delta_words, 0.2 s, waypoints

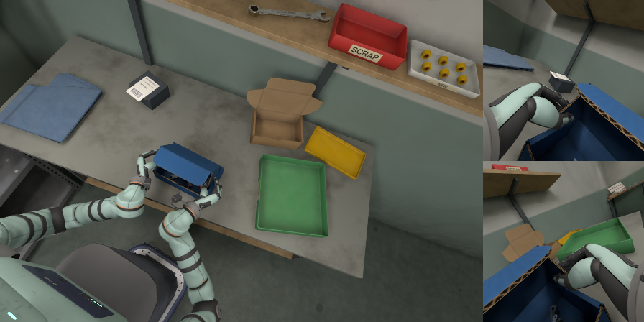R 14 794 281, 6 29 96, 100 -1 -6, 0, tips 14 34 104, 20 45 106, 5 45 105. L -169 795 366, 70 30 65, 68 0 -73, 0, tips 15 -34 104, 21 -44 105, 4 -45 106. Base. Camera 1757, 13 90 41, 99 -15 0

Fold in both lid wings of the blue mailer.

R left 1 down 5 away 1 tipnear 1 ccw 1t500507498i499494498m500497499 L right 3 down 3 tipnear 1 cw 1t504476488i495516492m500513492 B500500500
